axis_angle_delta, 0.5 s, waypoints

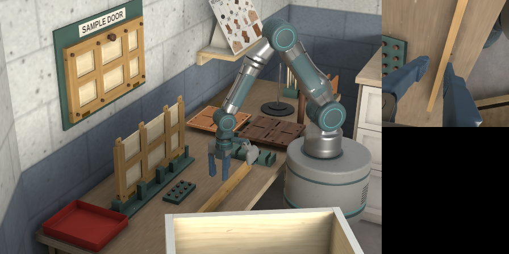R 342 295 100, 0 -1 -100, -100 4 0, 36. Base. Camera -474 2214 1310, 40 -81 -43, -90 -45 0

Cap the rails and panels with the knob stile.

position: -0.7 0.6 -1.9; rotation: 0.86 0.52 0.03 0.6
base: 0.0 0.0 0.0
